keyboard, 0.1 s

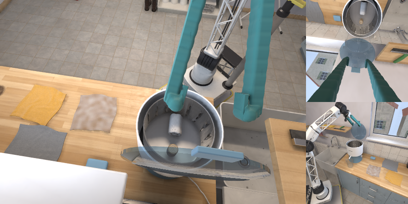R 110 252 139, -11 60 -79, 99 0 -14, 92. Camera 913, 5 88 47, 100 -5 0

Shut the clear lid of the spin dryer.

> a1 r10 s7
